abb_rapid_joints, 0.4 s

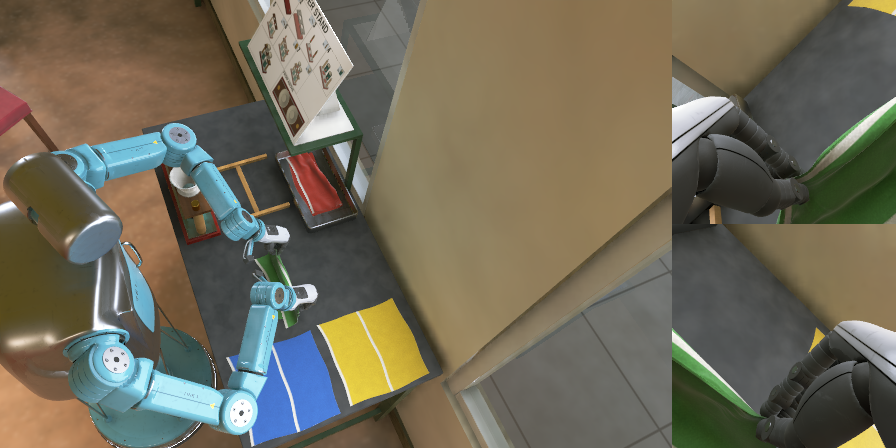R joints 50 29 -61 101 22 -79 59, 526 -124 84, 0 0 -100, 100 0 0, 0, tips 14 28 123, 20 41 122, 5 41 122. L joints 75 24 -94 98 33 -75 85, 515 63 86, -1 0 -100, -100 -1 1, 0, tips 16 -39 125, 22 -50 126, 4 -46 125. Torso joints 357. Base. Camera 271 -611 1500, 27 43 -86, 92 -38 10
T_ROB_R: MoveAbsJ [50.4,29.1,-61.2,100.9,21.6,-79.4,58.9], vmax, fine, tool0;
T_ROB_R: g_MoveTo 0.0;
T_ROB_R: Set_thumb [14.5,28.1,123.5];
T_ROB_R: Set_index [20.3,40.9,122.1];
T_ROB_R: Set_middle [4.5,40.7,121.9];
T_ROB_L: MoveAbsJ [74.8,23.7,-93.9,97.8,32.6,-75.2,85.0], vmax, fine, tool0;
T_ROB_L: g_MoveTo 0.0;
T_ROB_L: Set_thumb [16.1,-38.5,125.3];
T_ROB_L: Set_index [22.4,-50.2,125.7];
T_ROB_L: Set_middle [3.9,-45.8,125.3];
Set_torso [357.4];
Set_base [0.0,0.0,0.0];

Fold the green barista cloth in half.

T_ROB_R: MoveAbsJ [51.7,25.6,-61.3,90.7,23.2,-74.7,55.3], vmax, fine, tool0;
T_ROB_R: Set_thumb [17.7,52.8,114.7];
T_ROB_R: Set_index [18.2,28.4,114.9];
T_ROB_R: Set_middle [5.1,37.4,119.9];
T_ROB_L: MoveAbsJ [73.6,20.9,-93.3,87.9,35.2,-69.5,80.1], vmax, fine, tool0;
T_ROB_L: Set_thumb [19.1,-70.5,110.5];
T_ROB_L: Set_index [18.5,-29.8,115.9];
T_ROB_L: Set_middle [5.2,-36.4,119.9];
